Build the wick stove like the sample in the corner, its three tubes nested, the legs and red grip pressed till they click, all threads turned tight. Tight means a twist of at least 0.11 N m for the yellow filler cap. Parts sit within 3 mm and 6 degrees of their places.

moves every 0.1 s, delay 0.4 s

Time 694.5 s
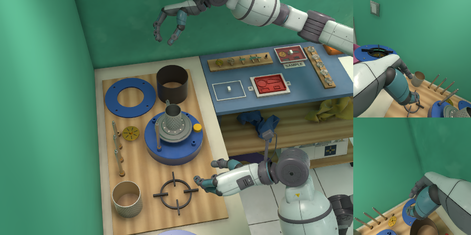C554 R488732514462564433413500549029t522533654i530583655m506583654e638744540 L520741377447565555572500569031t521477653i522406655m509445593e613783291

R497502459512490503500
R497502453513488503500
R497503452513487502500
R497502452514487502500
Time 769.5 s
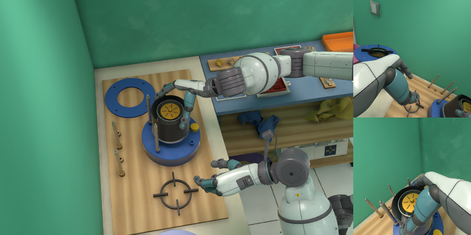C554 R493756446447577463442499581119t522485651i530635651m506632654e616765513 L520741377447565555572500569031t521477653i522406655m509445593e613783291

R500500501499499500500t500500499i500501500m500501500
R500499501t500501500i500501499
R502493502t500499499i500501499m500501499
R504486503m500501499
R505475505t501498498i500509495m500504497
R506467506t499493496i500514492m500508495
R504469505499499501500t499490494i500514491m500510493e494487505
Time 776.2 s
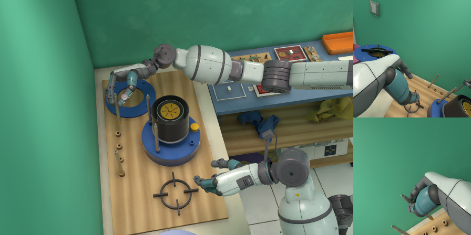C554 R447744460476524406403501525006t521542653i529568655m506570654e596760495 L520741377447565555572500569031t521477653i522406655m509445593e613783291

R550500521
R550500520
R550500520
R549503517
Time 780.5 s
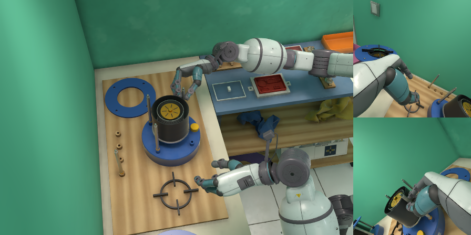C554 R505759468477526406403503525005t524543653i532568655m505569654e652778523 L521741376447565555572500569031t521477653i522406655m509445593e613783291

R499499500
hold
hold
R499499500
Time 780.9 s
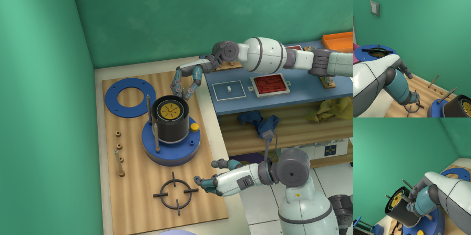C554 R504759467477526406403503525005t523543653i531567655m505569654e652777524 L520741377447565555572500569031t521477653i522406655m509445593e613783291

R499498500
R499498500500500500500
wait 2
Lt500501500i500498500m500500501
Lt500509501i501489501m499500513
Lt500521501i503479501m498483541
Lt500531499i506471499m497455556
Lt500528498i506476498m498429546
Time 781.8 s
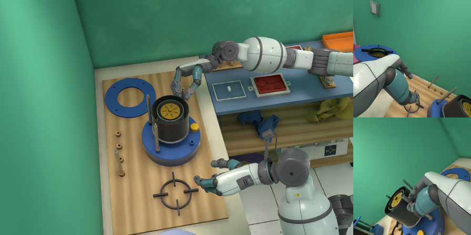C554 R504759467477527406403503525005t522543653i531567655m505569654e652777524 L520741377447565555572500569032t521478653i522405655m509445594e613782291

Li505485497m499448521
Lm500469503
Lm500486499
Rt505536484m502488494
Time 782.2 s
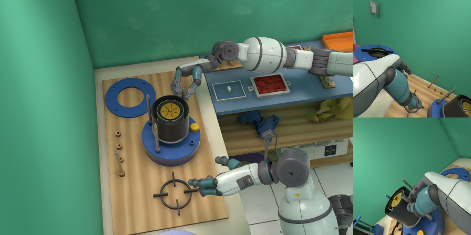C554 R504759467477527406403503525005t522543653i531567655m505569654e652777524 L520741377447565555572500569095t521506653i527376655m506405651e613782291

hold
hold
R500500500500500500500
hold
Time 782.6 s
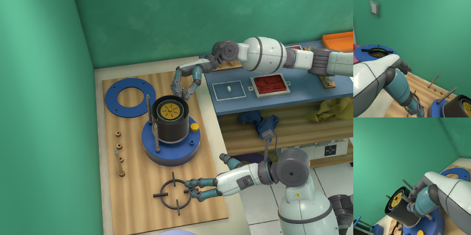C554 R504759467477527406403503525005t522543653i531567655m505569654e652777524 L520741377447565555572500569119t521514652i529374655m506370654e613782291

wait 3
R499499500t503519494i499487495m500494497 L493503503501499501500t500492501i500502500m500504500
R499498500499499500500t500499500i500499500m500499500 L484507507502497502500t500488501i500505500m500508500
Ri500501500m500501500 L472512513503495504500t500486501i500507499m500511500
R499498500500499500500 L463515517503493505500t500488500i501505498m500511500e496505521
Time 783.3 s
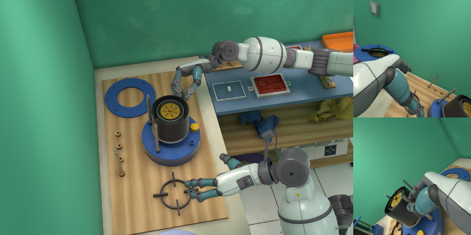C554 R504759467477527407403503525005t523543653i531567655m506569654e652777524 L520741377447564555572500569119t521514652i529374655m505370654e613782291

R500499499500499500500t501501500i500501500m500501500 L459518519504493506500t500489500m500511500e494505525
R500499501500499500500t501500500i500501500m500502500 L457518519504492507500t500489500i500504499m500511500e494505528
R502499505t501497500i500506500m500506500 L457520521504492507500t500489500i500506500m500511500e493503528
R503494513t500493499i499512499m500510499 L457518521505492507500t500488500i500509500m500511500e485491519
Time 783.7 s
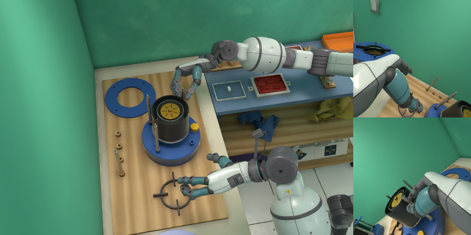C554 R504759468478527406403503524009t522540653i531569655m506570654e651777524 L509746382441560554568500574096t521499653i529384656m506381654e612784298

R503491523501502499500t499490499i499513499m500510500 L457519521505492507500t500489500i500511500m500511500e484490519
R500486530503504499500t499494500i499509500 L456518519504492507500t500491500i500511500m500511500e486494528
R493481535506505498500t499499500 L456518521504492507500t500492500i500511500m500511500e488496537
R486478537509506497500 L456518521505491507500t500492500i500511500m500511500e488494540
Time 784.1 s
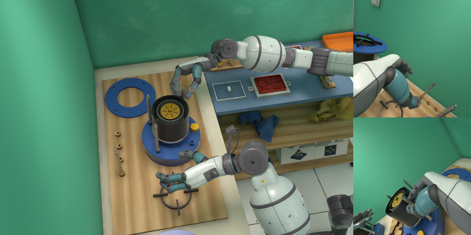C554 R505757471479527406403503523021t523536653i530577655m506578654e652776525 L488754391429550550558501582069t521484653i530392654m506396654e608784308

R480475538512507497500t500502500 L457518520505492507500i500511500m500505500e488491541
R478475538513508496500i500499500 L460518518504492506500t500499500i500505500m500504500e488489539
R478474538513508496500 L469513514503494505500t500498500i500505500m500503500e489488531
R478474537513508497500 L479509510502496503500t500501500i500501500m500501500e489488518
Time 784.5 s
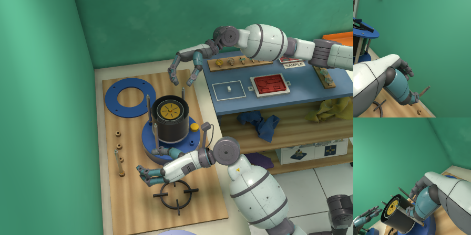C554 R501749486472537411405504531030t522533653i530583655m506582654e651767532 L469762400419540544548501588045t521474653i530406654m506410654e602781322

R479475536512508497500 L490503505501498502500t500496500i500503500m500501500e492491506
R480477533512507496500 L497501500t500499500
R484481525510506497500 Lt500498500m500501500
R489487516506504499500 Lt501494499i500505500m500503500
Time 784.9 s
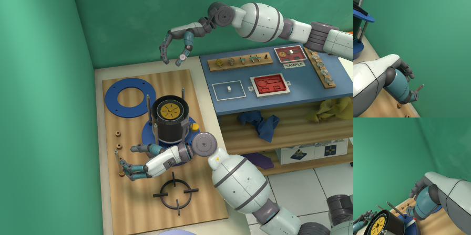C554 R491739503466554423409502542029t522533653i530582655m506583654e643751538 L457767405414533539541500591040t521472653i530411654m506412654e597776335

R495495508503502500500 Lt500501500i500501500m500501500
Lt500501500
Li500498500m500499500
hold
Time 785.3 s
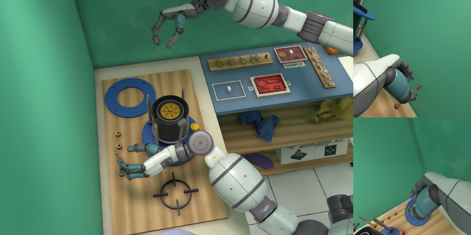C554 R485732513463563432412501548029t522533653i530582655m506583654e636743539 L457767405414533539541500591033t522468653i530415655m506414654e597775335

hold
R500500500
L497501502t500497500i500503500m500503500
L492502504t500495500i500505500m500504500e493491503
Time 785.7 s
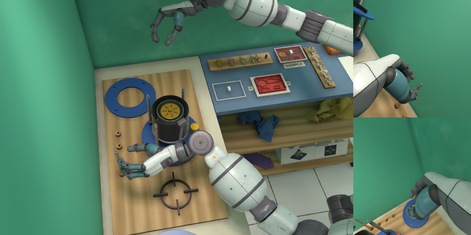C554 R485732513463564433413500549029t522533653i530582655m506583654e636743539 L457767405414533539541500591036t521470653i530414654m506414654e597775335

L488503505501499500500m500504500e488485502
L485505505t500496500i500505500m500505500e485481501
L486506505t500497500i500505500m500504500e487481501
L488504505t500497500i500505500m500505500e489484502
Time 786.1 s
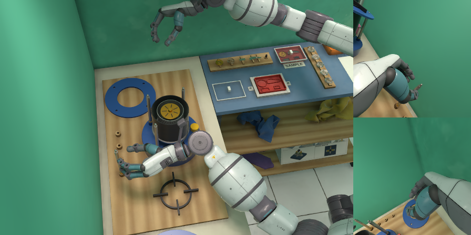C554 R485732513462564433413500549029t522533653i530582655m506583654e636743539 L455767406414533539541500591032t522468653i530416655m506416654e596774336

L492502504t500497500i500505500m500505500e492487501
L495503503t500496500i500505500m500505500e494490500
L496500501t500496500i500505500m500505500e496492499
Lt500496500i500505500m500505500
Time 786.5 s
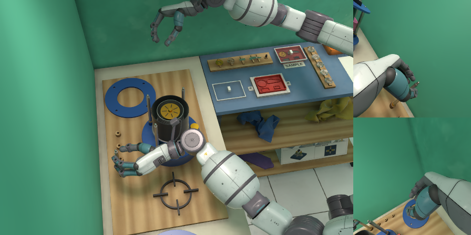C554 R485732513462564433413500549029t522533653i530582655m506583654e636742539 L449769408413532538540499592022t522464653i530422655m506421654e590766337

Lt499496500i500505500m500505500
Lt499496500i500505500m500505500
Lt500501500i500506500m500500499
Lt501493498i500504498m500502499
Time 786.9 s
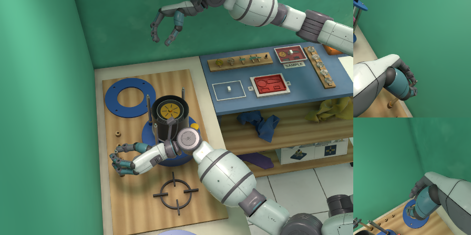C554 R485732513462564433413500549029t522533653i530582655m506583654e636743539 L448770408413532538540499592011t522460653i530428655m506427654e588763337

Lt502485495i500508496m500504498
Lt502478493i500511495m500506498
Li499512495
Lm501507497
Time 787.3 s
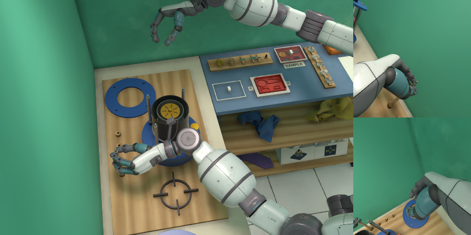C554 R485732513462564433413500549029t522533653i530582655m506583654e636743539 L448770408414533538540499591008t522459653i530432655m506430654e588763337

Lt502482494i499513495
L500497501
L500492501
L505484499500501500500
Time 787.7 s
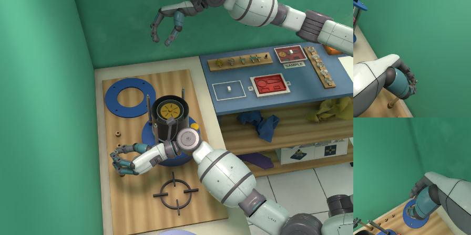C554 R485732513462564433413500549029t522533653i530582655m506583654e636743539 L448770408414533538540499591005t521456653i529431654m506430654e588763337

L513475495
L523468491500502500500e502503474
L533464487500503500500e504505466
L539463485500503500500e507507463
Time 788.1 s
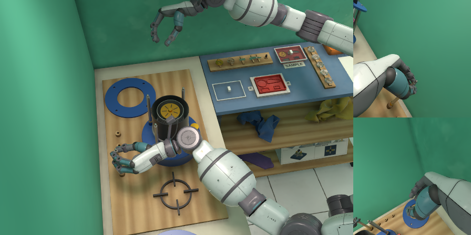C554 R485732514462564433413500549029t522533653i530582655m506583654e636743539 L448766409414533539541499591005t521456653i530432654m506430654e588763336

L541463485500503500500e507506466
L542467490500503500500e507505471
L545475497500504500500e509507477
L548485505500504500500e510510485
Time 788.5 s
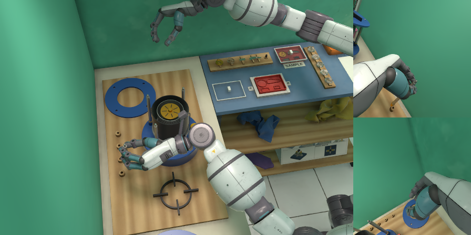C554 R485732513462564433413500549029t522533653i530582655m506583654e636743539 L463750403415533542544499590005t521456653i530432654m506430654e590765323

L550493513500503500500e511513492
L550500522500503500500e510514501
L546504530500503500500e508513510
L540508537500503500500e506512518
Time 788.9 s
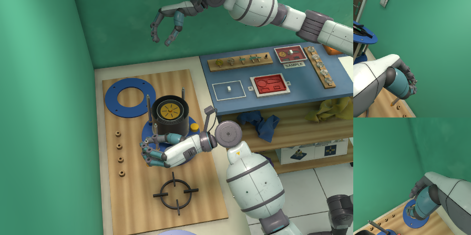C554 R485732513462564433413500549029t522533653i530582655m506583654e636743539 L480740402417533546548500588005t521456653i530432654m506430654e593768313

L534510543500503500500e504511525
L530511545500503500500e503509528
L528512542500503500500e504509527
L521512531500503500500e505508520
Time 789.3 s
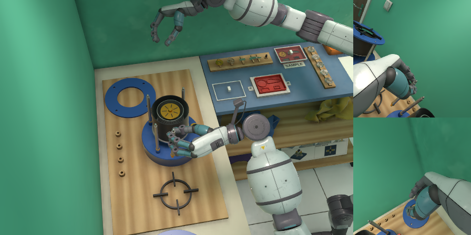C554 R485732513462564433413500549029t522533653i530582655m506583654e636743539 L500742413419533549552500585005t521456653i530432654m506430654e597774316

L511511517e505506510
L504508506e503503503
Le501501500
hold
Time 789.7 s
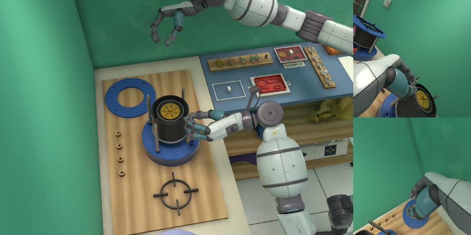C554 R485732514463564433413500549029t522533653i530582655m506583654e636743539 L512746430421533552555500583005t521456653i530432654m506430654e599778327

L500500500
hold
L499501500500500499500t503482494i499512495m500508496
L498502500499500498500
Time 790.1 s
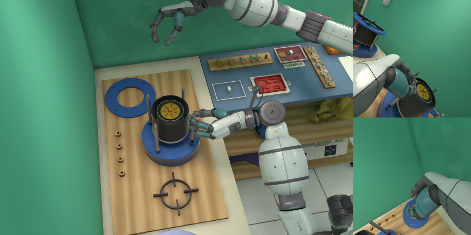C554 R485732513462564433413500549029t522533653i530582655m506583654e636743539 L513749432422533553556500583005t521456653i530432654m506430654e599779327

L498503500498500498500
L499503501
L500503501
L501503500
L500503499
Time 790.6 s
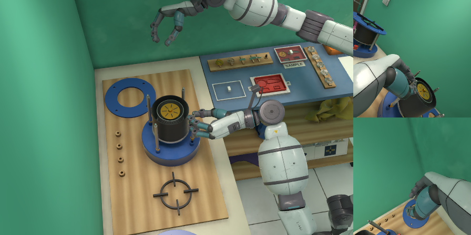C554 R485732513462564433413500549029t522533653i530582655m506583654e636743539 L512750432422535552556500583005t522456653i529431654m506430654e599778328

L500503500
L500504500
L500505500500500499500
L499500500500500500500
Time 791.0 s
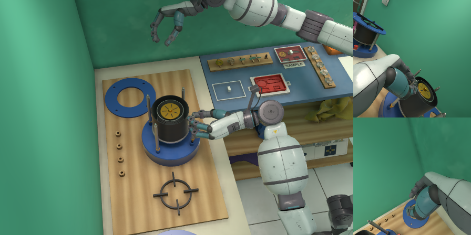C554 R485732513462564433413500549029t522533653i530582655m506583654e636743539 L512751432422535552556500583005t522456653i529431654m506430654e599779328

hold
hold
hold
hold
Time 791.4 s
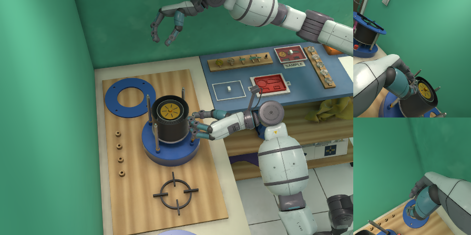C554 R485732513462564433413500549029t522533653i530582655m506583654e636743539 L512751432422535552556500583005t522456653i529431654m506431654e600779328

hold
L500500500
L501498501498500502500
L501498501497500504500
L500499500
L500502500
L501503500
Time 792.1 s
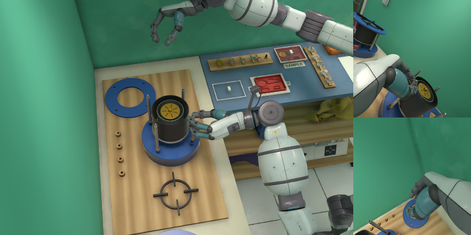C554 R485732513462564433413500549029t522533653i530582655m506583654e636743539 L512750432422535552556501583005t522456653i529431654m506431654e600779328

L501504500
L500504500
L499505500t501483494
L499500500
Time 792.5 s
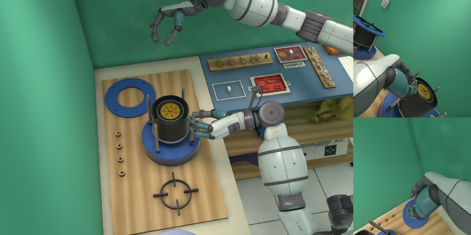C554 R485732513462564433413500549029t522533653i530582655m506583654e636743539 L512751432421533551556504583005t522456653i529431654m506431654e600779327

hold
hold
hold
hold
